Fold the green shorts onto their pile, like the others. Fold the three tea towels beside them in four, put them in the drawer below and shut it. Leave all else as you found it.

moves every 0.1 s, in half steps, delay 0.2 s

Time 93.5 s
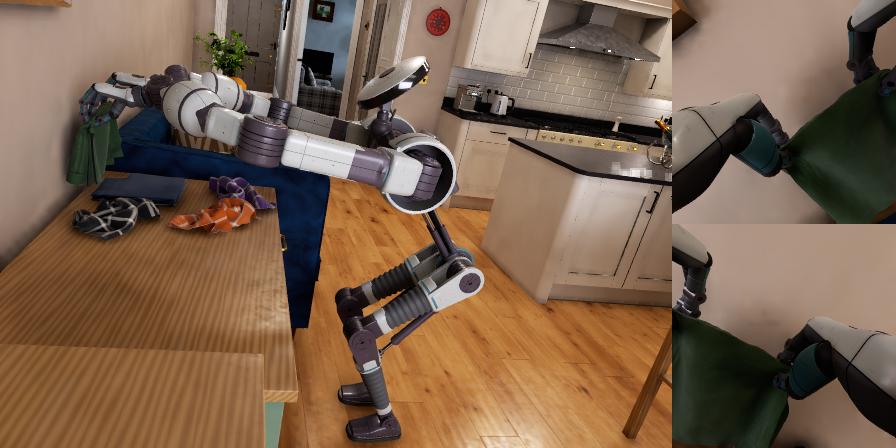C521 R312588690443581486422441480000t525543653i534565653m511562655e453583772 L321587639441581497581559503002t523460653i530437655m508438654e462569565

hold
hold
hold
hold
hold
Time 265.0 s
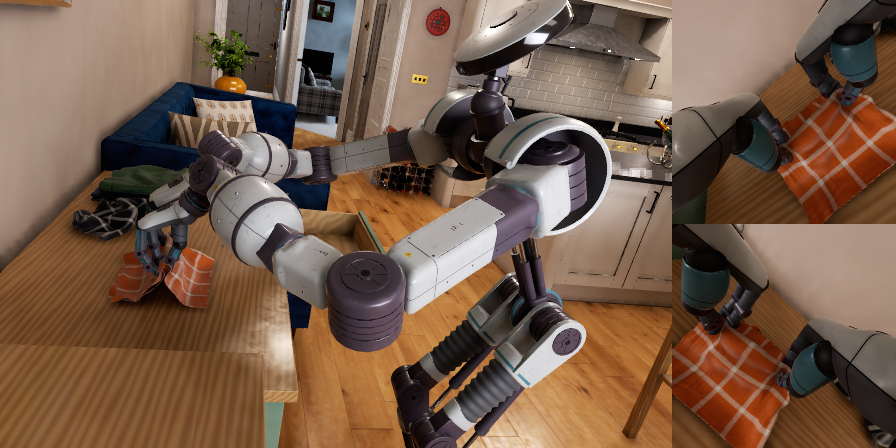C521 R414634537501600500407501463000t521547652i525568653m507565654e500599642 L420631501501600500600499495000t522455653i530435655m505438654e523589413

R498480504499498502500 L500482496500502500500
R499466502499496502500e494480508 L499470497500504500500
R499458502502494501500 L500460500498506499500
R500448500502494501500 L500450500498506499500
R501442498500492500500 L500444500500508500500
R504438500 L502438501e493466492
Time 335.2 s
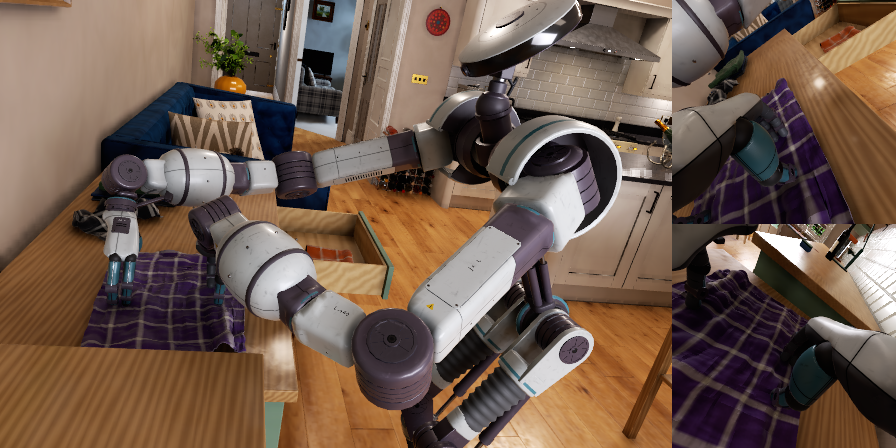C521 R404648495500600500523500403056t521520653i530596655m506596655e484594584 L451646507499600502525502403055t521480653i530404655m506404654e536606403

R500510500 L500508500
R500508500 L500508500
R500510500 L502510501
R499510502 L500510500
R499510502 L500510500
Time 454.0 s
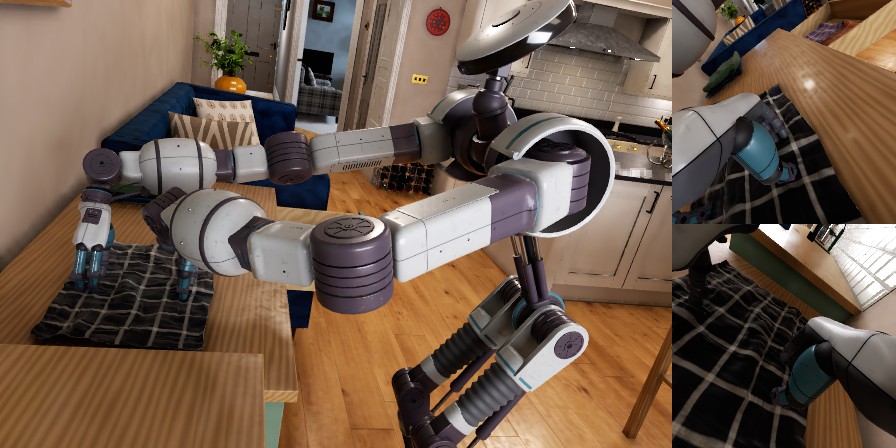C521 R384650505500600500511500401048t521523653i530592655m506590654e479579568 L432647510500600499513500401048t521477654i530409655m506409654e515574412

Rt500505500i500495500m500495500 Lt500494500i500506500m500505500
Rt500506500i500495500m500495500 Lt500494500i500506500m500505500
Rt500506500i500495500m500495500 Lt501494499i500507499m500505500
R500512500t500506500i500495500m500495500 Lt501494499i500507499m500505500
Rt500507499i500495500m500495500 Lt501494500i500506500m500505500
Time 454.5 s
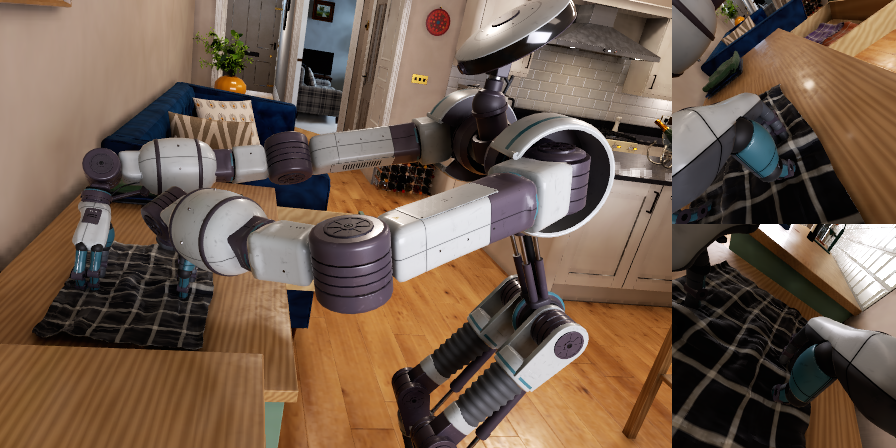C521 R384650505500600501511501401035t522528654i530585655m506581654e479579568 L432647510500600499513499401032t521470653i529417655m506418654e515574412

Rt500507499i500495500m500495500 Li500504500m500505500
R497512501t500507499i500494500m500495500 Lt500496500i500505500m500505500
Ri500494500m500495500 Lt500494500i500506500m500505500
Rt500504500i500494500m500495500 Lt500494500i500505500m500505500
Ri500494500m500495500 Lt500494500i500506500m500505500
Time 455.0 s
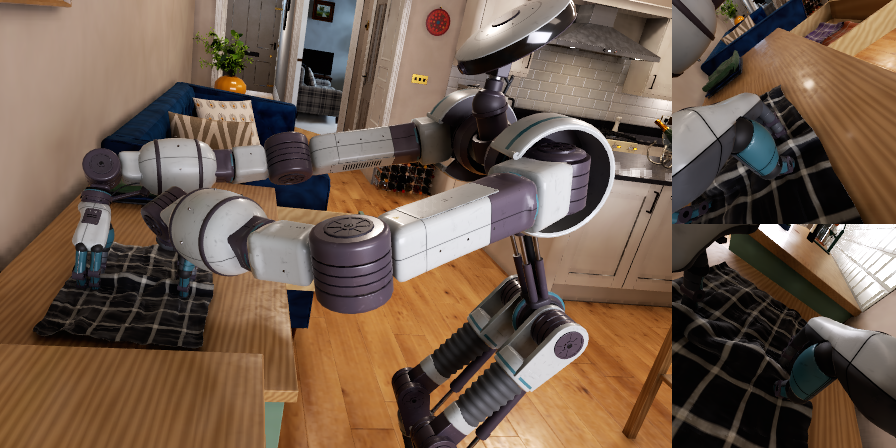C521 R384650505500600500511500401021t521535653i530579655m506574655e479579568 L432647509500600499513499401021t521466654i529423655m506425654e515574412

Rt500504500i500494500m500495500 Lt500493500i500506500m500505500
Rt500504500i500493500m500495500 Lt500493499i500506500m500505500
Rt500504500i500493499m500495500 L499510502t500492499i500506500m500505500
Rt500504500i500497499m500495500 Lt500492499i500507499m500505500
Rt500504500m500495500 Li500507500m500505500
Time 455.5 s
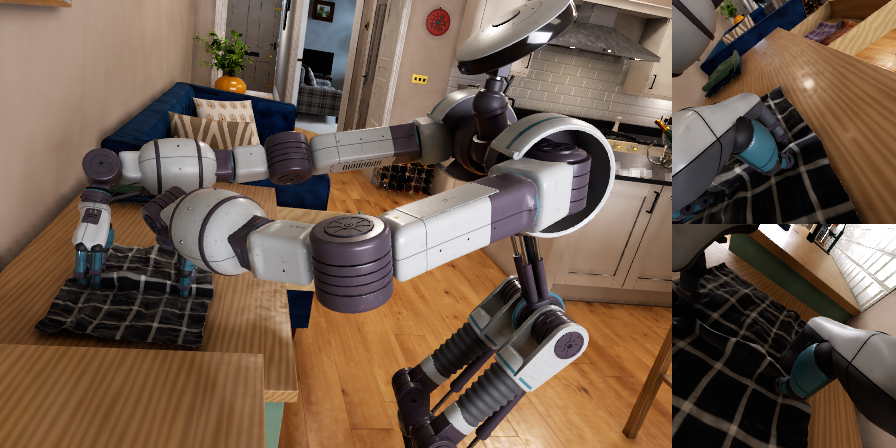C521 R384650505500600500511500401008t522541653i530571655m506567655e479579568 L432647510500600499513499401005t521458654i529432655m506432655e515574412

R498510504t499504500i500502500m500495500 Lt500495500i500506499m500505500
Rt499504500 Lt500496500m500505500
Rt499505500 Lt501487496i500509497m500504498
Rt500506500 Lt503473489i499519492m500509495
L499510497t505460481i498527487m501513492
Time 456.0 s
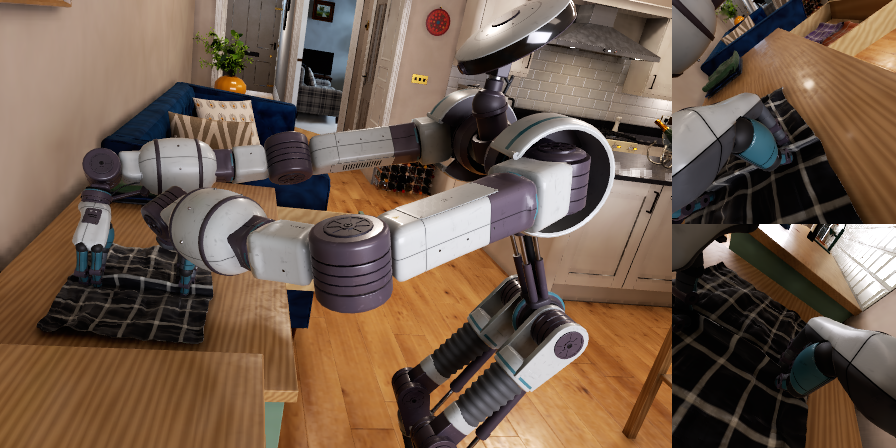C521 R384650505500600501511501401001t522545654i530571654m506561655e479579568 L432647510500600499513499401000t521454654i530436655m506438655e515574412

R498512499t500507499 Li498527487
Rt500508499 Lm501511494
Rt500506499i500499500m500498499
Rt501520493i500489496m501493496 L500510500
R500510500t503533485i500480492m501489493
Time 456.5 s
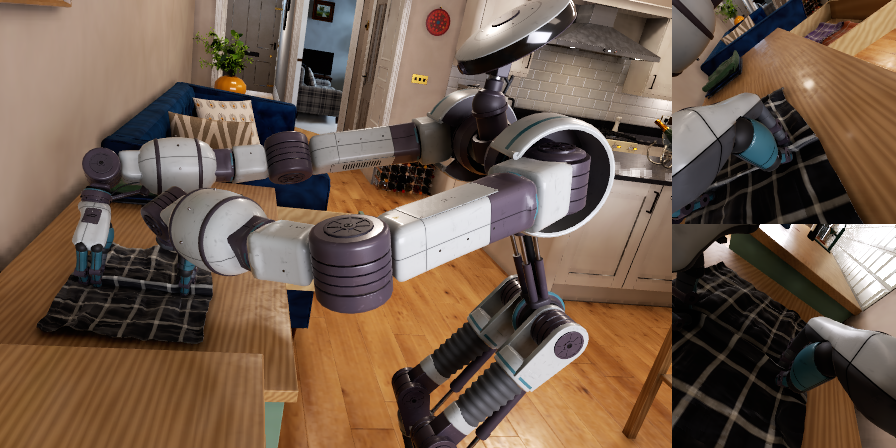C521 R384650505500600501511501401000t522548654i530571654m506562655e479579568 L431648510500600499513499401000t522453653i531437655m507439654e515574412

Rt504539481i499477490m501486492
hold
R498510499
hold
R497512501
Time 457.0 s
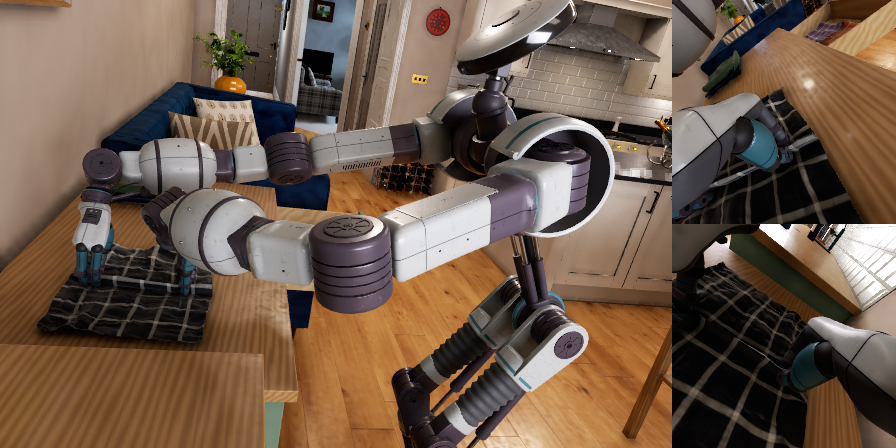C521 R384650505500600501511501401000t521550653i525569654m505562655e479579568 L431648510500600499513499401000t522453653i531436655m507439654e515574412

hold
R497510501
hold
L500512500
hold
L500510500
hold
R497512501
hold
R497510501
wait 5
R499512502
hold
R497510501
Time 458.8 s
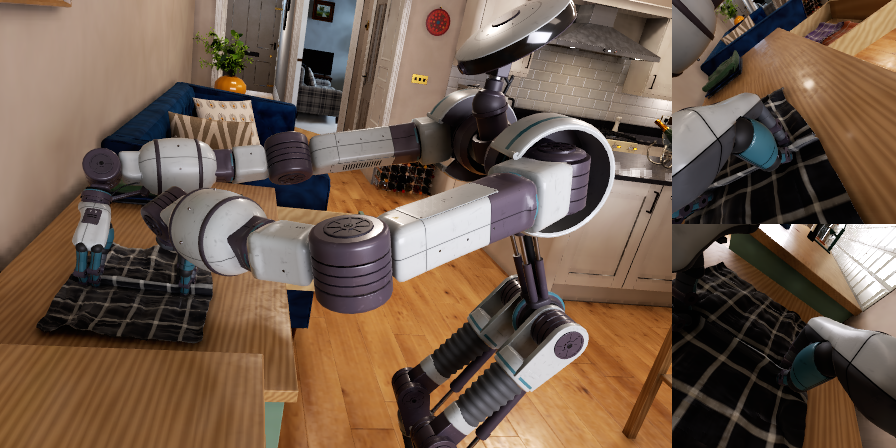C521 R384650505500600501511501401000t521550653i525569654m505562655e479579568 L431648510500600499513499401000t522453653i531436655m507439654e515574412

hold
hold
R499506502 L500506500
R499500502 L500502500
R499492502 L498492499
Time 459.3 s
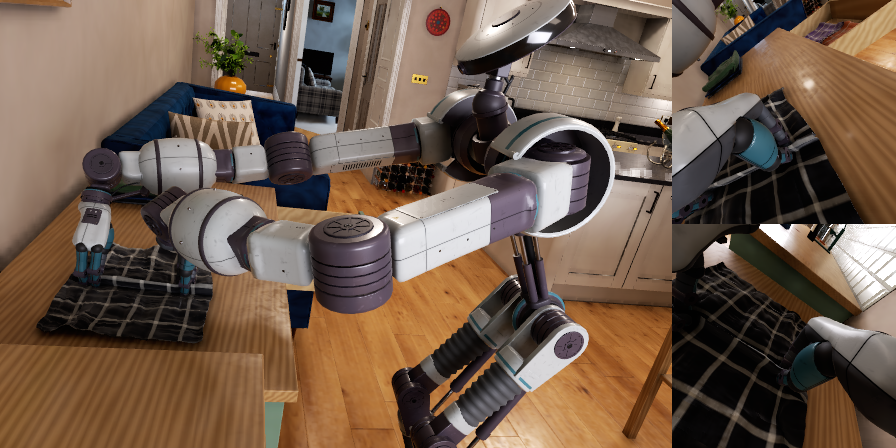C521 R384650505500600501511501401000t521550653i525569654m505562655e479580569 L431647510500600499513499401000t522453653i531436655m507439654e515574412

R499482502 L499482497
R500474500498498499500 L501474498
R501468498 L502472501
R503468499 L500470500
R501470503 L498470499
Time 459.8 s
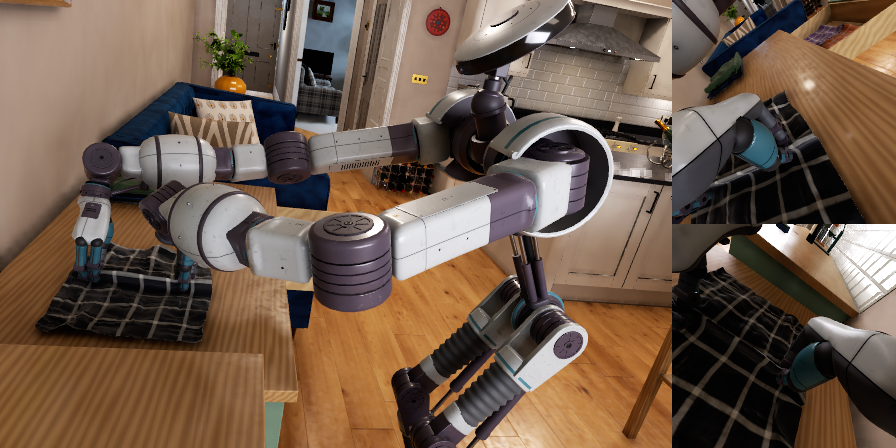C521 R384645505500600500511500401000t521550653i525569654m505562655e479579571 L431643509500600499513499401000t522453653i531436655m507439654e515572411

R501474503 L498472499
R500478500 L499476502e499484497
R501484498 L500482500501500498500e499486497
R501488498 L500488500
R500494500
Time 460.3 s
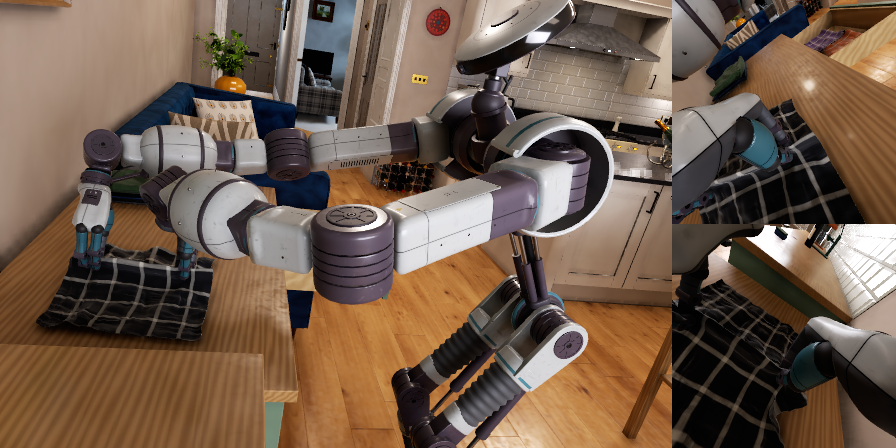C521 R384638505500600500511500401000t521550653i525569654m505562655e478578574 L431636509501600500513500401000t522453653i531436655m507439654e515568411

hold
hold
L500500500
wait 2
R501492498 L500492500
R503482499 L501480498
R504466497 L504466497
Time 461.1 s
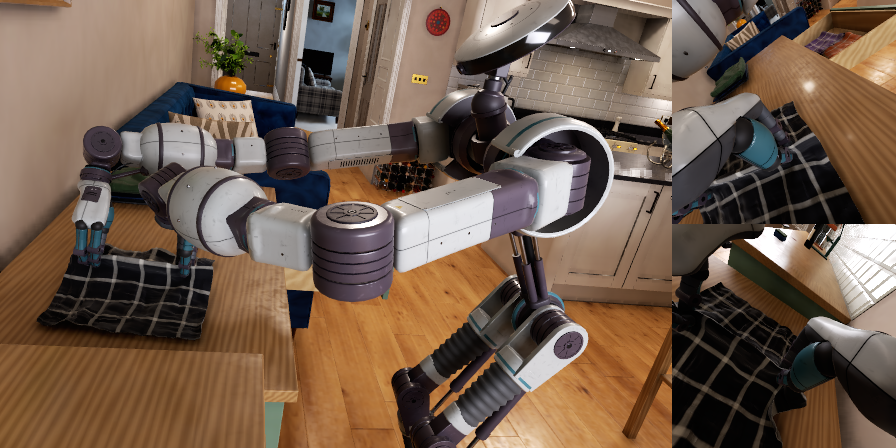C521 R384637505500600500511500401000t521550653i525569654m505562655e478577575 L431635509501600500513500401000t522453653i531436655m507439654e515568411

R505456494 L504456496502498501500
R505446489500498500500 L505448494e505472485
R508444488 L507444490e505466485
R510442485 L508442488
R511444483 L509444487500498500500
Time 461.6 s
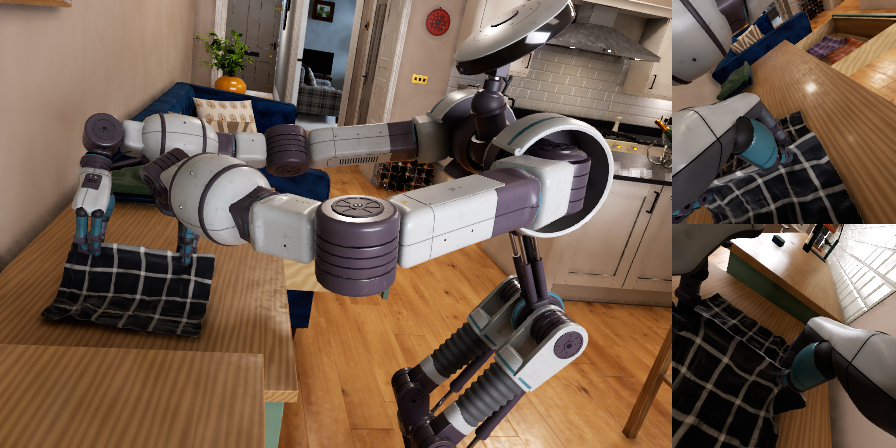C521 R385627504500600500512500401000t521550653i525569654m505562655e477575577 L432624508500600501514501401000t522453653i531436655m507439654e516562407

R512448481498498499500e496478504 L510446485
R512448481 L512448481
R513450479 L513450482
R514454476 L513452482500498500500e513472482
R516454472500498500500 L514456476
